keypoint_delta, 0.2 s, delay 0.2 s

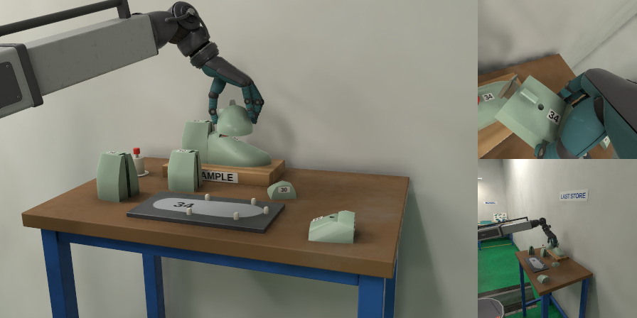R -12 201 1102, -1 100 0, 100 1 3, 66, tips 15 5 123, 21 85 123, 4 87 123, -12 85 120, -28 80 107. Base. Camera 360, -1 26 97, 100 3 0

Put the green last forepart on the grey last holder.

R496508456518500479481499520t500531494i499475497m500492499r500496500l500501500 B500500500
